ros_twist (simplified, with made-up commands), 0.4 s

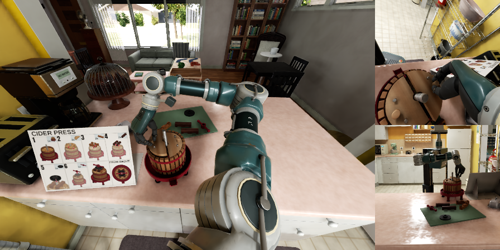R 386 -299 207, -11 -8 -99, 27 96 -11, 7, tips 14 34 123, 23 56 125, 6 58 125, -10 43 55, -22 42 51. Base. Head -61 41. Camera 94 -79 590, 37 -65 -66, -87 -49 0

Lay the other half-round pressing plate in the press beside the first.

twist: {linear: {x: 0.001, y: 0.002, z: -0.020}, angular: {x: -0.01, y: 0.01, z: 0.00}}
gripper: {position: 0.000}
thumb: {thumb_x: 0.000, thumb_y: 0.000, thumb_z: 0.000}
index: {index_x: 0.000, index_y: 0.000, index_z: 0.000}
middle: {middle_x: 0.000, middle_y: 0.000, middle_z: 0.000}
ring: {ring_x: 0.000, ring_y: 0.000, ring_z: 0.000}
little: {little_x: 0.000, little_y: 0.000, little_z: 0.000}
cmd_vel: {linear: {x: 0.000, y: 0.000}, angular: {z: 0.000}}
head: {pan: 0.00, tilt: 0.00}
